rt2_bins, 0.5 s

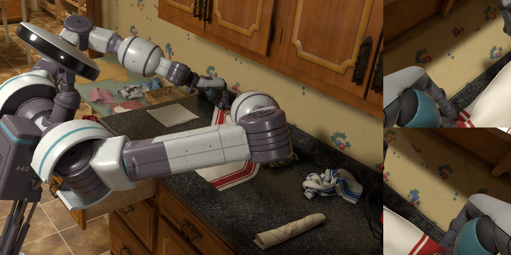R 850 -113 1156, 42 11 -90, 87 23 44, 0, tips 19 50 152, 30 61 155, 5 59 153. L 847 125 1142, 41 -11 -90, -87 23 -43, 0, tips 24 -50 154, 33 -66 155, 7 -59 153. Base. Camera -345 -1147 1957, 56 68 -47, 79 -60 6

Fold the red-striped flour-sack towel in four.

0 132 128 122 128 128 128 254 128 128 128 128 128 128 128 128 128 132 128 121 130 129 128 255 128 128 128 128 128 128 128 128 128 128 128 128
